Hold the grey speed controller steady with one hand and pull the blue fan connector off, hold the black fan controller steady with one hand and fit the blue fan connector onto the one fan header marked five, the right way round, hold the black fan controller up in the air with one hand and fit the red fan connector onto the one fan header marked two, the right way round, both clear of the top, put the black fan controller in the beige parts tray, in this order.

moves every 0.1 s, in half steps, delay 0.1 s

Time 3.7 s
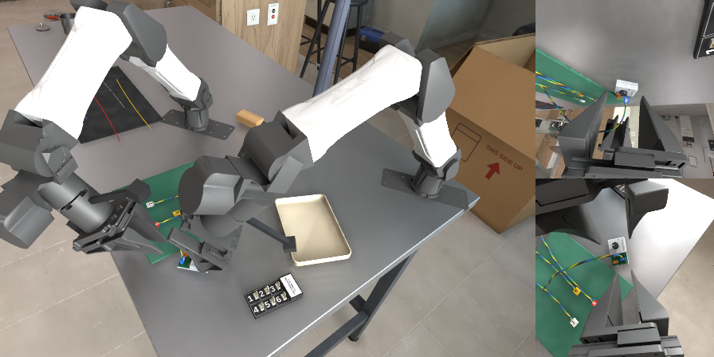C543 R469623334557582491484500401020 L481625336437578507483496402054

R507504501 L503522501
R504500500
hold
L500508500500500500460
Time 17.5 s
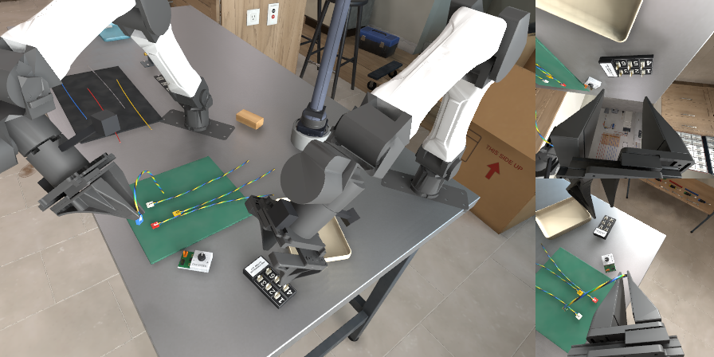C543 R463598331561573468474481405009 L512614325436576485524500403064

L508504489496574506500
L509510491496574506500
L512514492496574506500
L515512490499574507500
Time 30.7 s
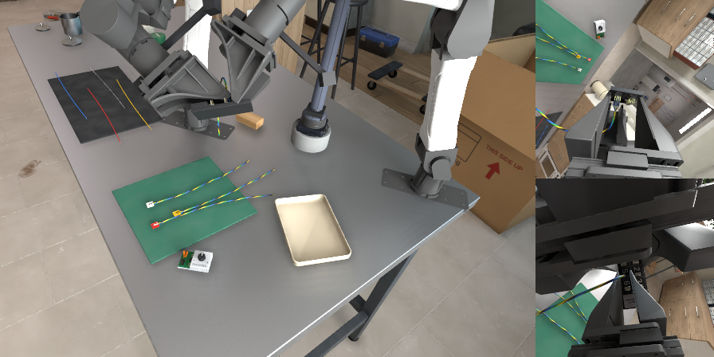C543 R493568368572539443487426434017 L494565366440555442493424435044

R500502500
R487498502
R476498505500500500500
R459496507499502503500
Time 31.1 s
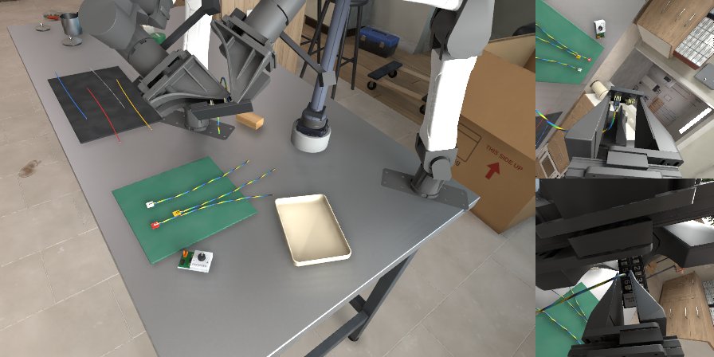C543 R492568368572539443487426434017 L494565366440555442493424435044

R447498510 L497494499
R429500514500502504500 L502502490504502503500
R418506515503500510500 L506514480506508499500
R434524505503502530500 L512528465513516498500
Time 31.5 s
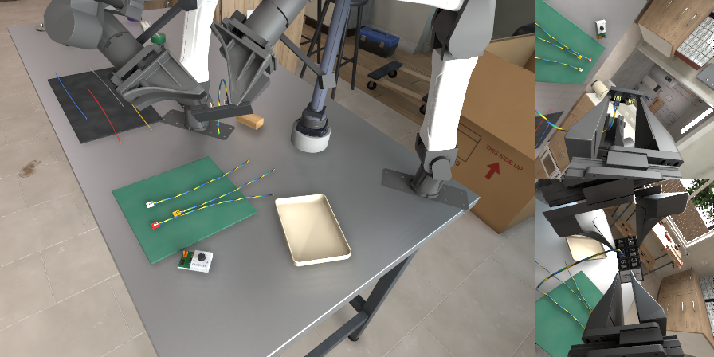C543 R477569371569543442490426433017 L494567365440557444491426433044

R459542493504504549500 L519542456519522498500
R478556486506506559500 L525556446525530497500
R484560481509508560507 L528566442531536494500
R488560479507508561500 L530572439532538493500
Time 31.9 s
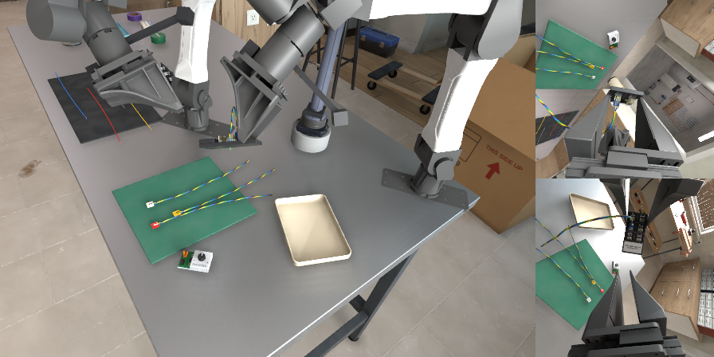C543 R472579369547567443514430430024 L499579354434567467474439425044

R489558481507508561500 L530574437534538492500
R489558481507508561500 L531574436532540493500
R487560477507508561500 L532572433532540493500
R487560477507508561500 L533574435534538492500
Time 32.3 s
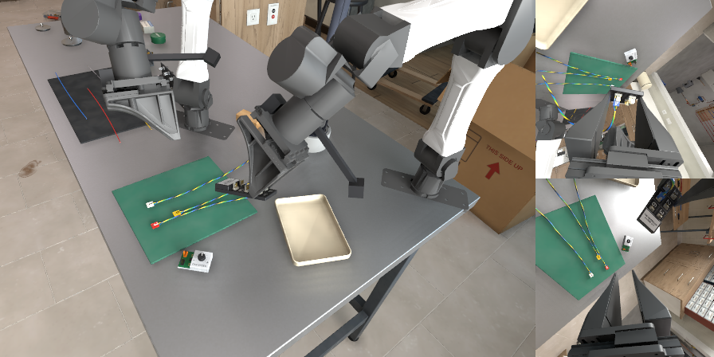C543 R469591364512583445537445425024 L505594342434575502451458424044

R488558479508508563500 L532576433534538492500
R488556479507508561500 L532576433534538492500
R490556478507506561500 L533574435531538492500
R490554480509506560500 L527574445530534492500
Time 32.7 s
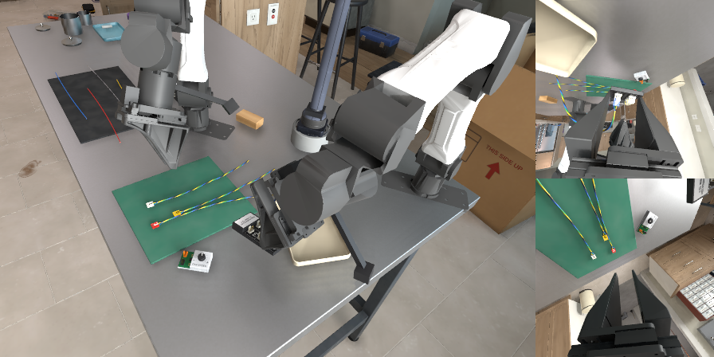C543 R467602360473582450551468420024 L511610329443574536429478433044

R491552482508506558500 L523578460527528491500
R491550482505506553500 L517576476522520490500
R490548485506506544500 L511568490515512490500
R487550486503504530500 L505554497508506494500
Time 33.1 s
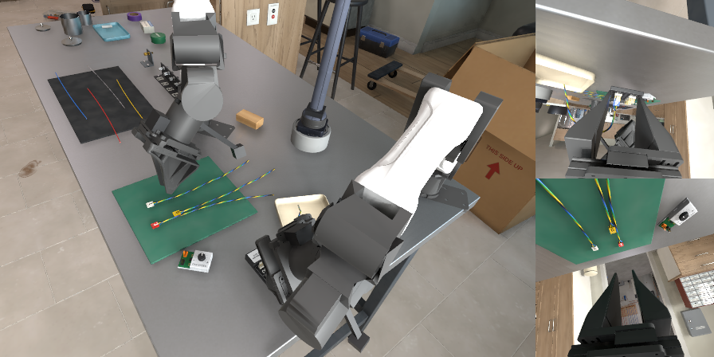C543 R465612357443569456555492417024 L514625323455571554419491443044

R482552491502502514500 L503542501505504496500
R486544494 L499526498501502497500
R493532495 L501520497
R496518497 L504516498
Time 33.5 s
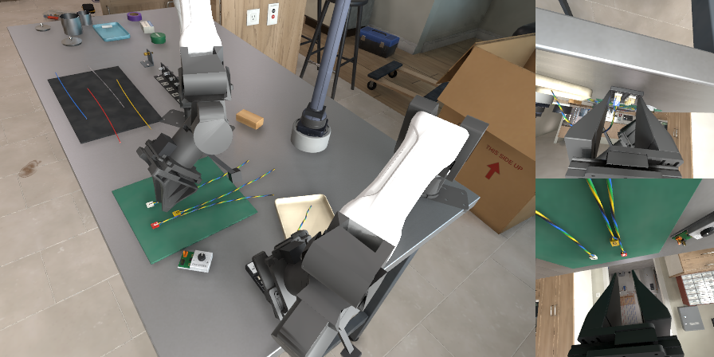C543 R462620355439566456555496416024 L515630323457571556418494444044

hold
hold
hold
R492514497 L501508497499500498520
R488524493503500501500 L501500497500498500500
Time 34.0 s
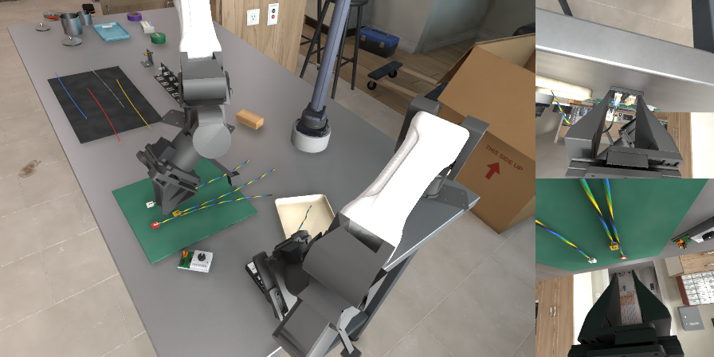C543 R462621354439566456555495416024 L515630323456571556418494443046

R487534491 L499498498
R489536492 L499498498498500501500
R491534495502500499500 L502492495
R497528499 L504484494496498502500
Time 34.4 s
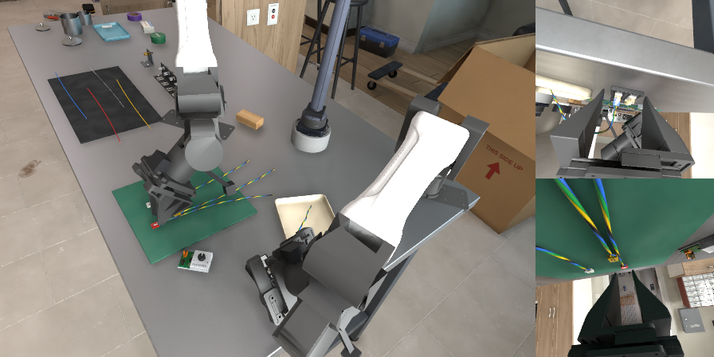C543 R460627353438566457555497416024 L515630323456571556418494443064

L507472488493494503500
L508460485491492504500
R496506502 L509462487493494503500
L506474490
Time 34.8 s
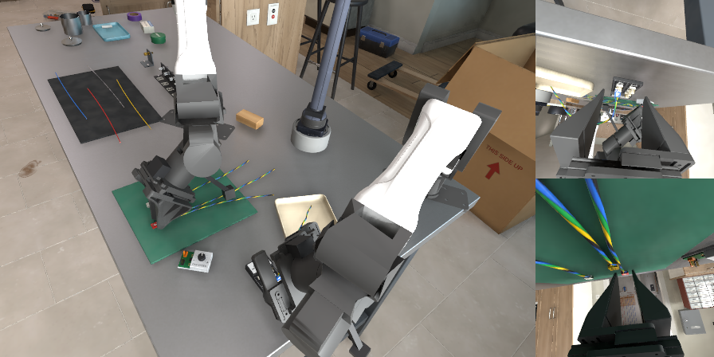C543 R460628353438566457555497416024 L516624321452572551420490440064

L505488496498498501500
hold
hold
R499508503500500500476
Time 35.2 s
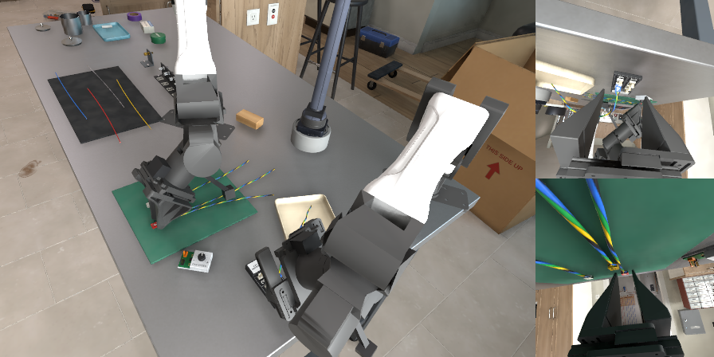C543 R460628353438566457555497416024 L517623320452572550421489440064

hold
R497508504
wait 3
R497498504 L504484494496498502500
R499486503 L505470491495494503500
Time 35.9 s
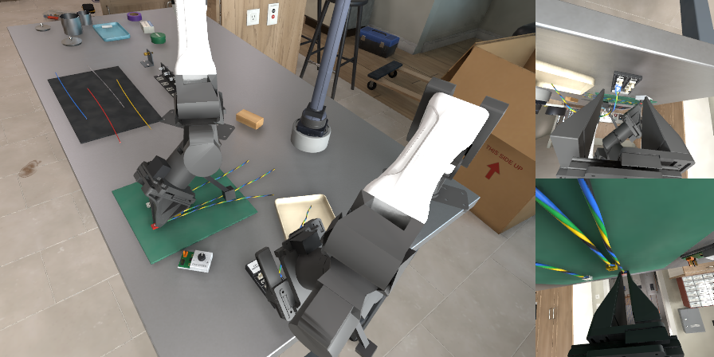C543 R460628352438566456555495416009 L517623320452572550421489440064

R501470502 L508452489493486503500
R499454498 L510440493493474503500
R501442497497500499500 L506446504496456502500
R503438496496500497500 L500462518502440499500
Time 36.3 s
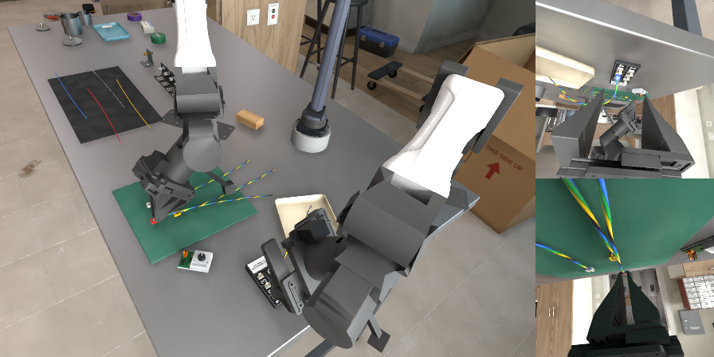C543 R460623353438566457555497416009 L518614319444572541430485431064

R499436498497500495500 L500474522507430497500
R501438497498498487500 L497478526509428496500
R500444496500498478500 L496478524507428497500
R502452495500500469500 L498478523507428497500
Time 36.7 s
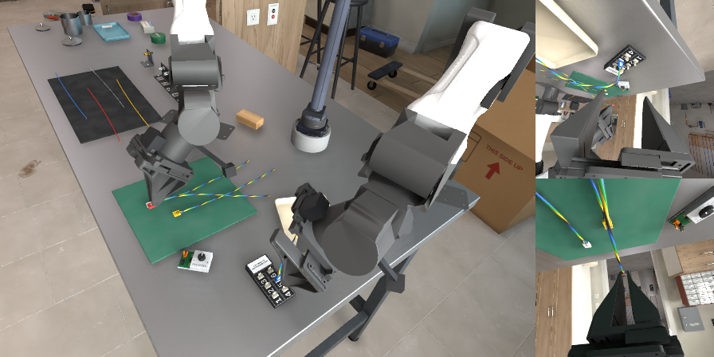C543 R460611352443569456555493417009 L517608323433573515469491405064

R504462494501498462500 L497478521505428497500
R504472494501498460500 L496480520505428497500
R504478494502498459500 L493484519506426499500
R504480494503498461500 L493486517505426502500
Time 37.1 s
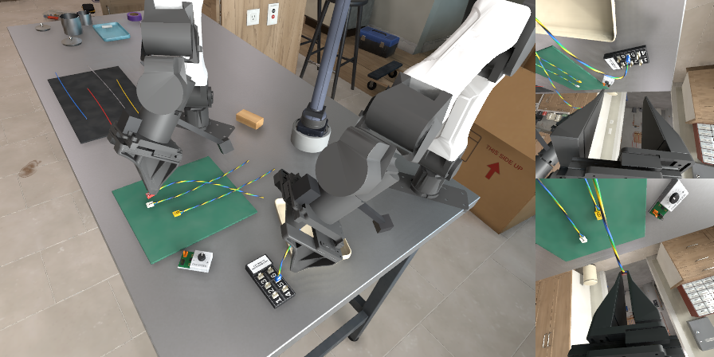C543 R460605351463582457552480417009 L517605328436575485518496402064

R503478492503498461500 L490488516504428505500
R503478492503498461500 L486490518505428506500
R502480495502498459500 L484496517503428507500
R502480495502498459500 L482502518503428507500
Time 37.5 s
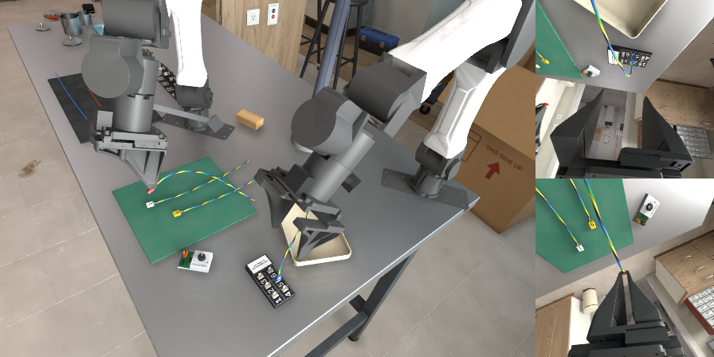C543 R461600350487590458547468417009 L515604331450576458564500423064

R502480495503498461500 L480506514503428510500
R503478492503498461500 L477510513503426510500
R503478492502498459500 L475514512501426511500
R503476492502498459500 L473518513501428511500
